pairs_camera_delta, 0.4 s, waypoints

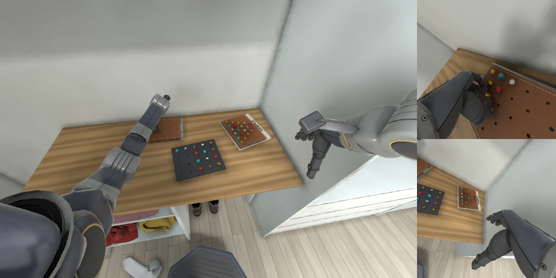R 247 36 398, 0 66 75, 18 -74 65, 96, tips 15 -12 123, 21 106 124, 4 106 125, -13 107 122, -28 104 102. L -308 -45 846, 0 66 75, 95 22 -20, 4, tips 20 -33 106, 21 -59 108, 7 -45 62, -11 -43 56, -22 -42 51. Base. Camera 620, 0 -66 -75

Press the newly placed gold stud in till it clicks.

L: position x=+0 y=-4 z=-3 rotation rx=+0.1 ry=+0.0 rz=+0.0 grip=+2 thumb thumb_x=-1 thumb_y=+0 thumb_z=+0 index index_x=-1 index_y=-3 index_z=+0 middle middle_x=+0 middle_y=+1 middle_z=+5 ring ring_x=+0 ring_y=+2 ring_z=+4 little little_x=+1 little_y=+2 little_z=+3 | base forward=+0 left=+0 turn_left=+0.0
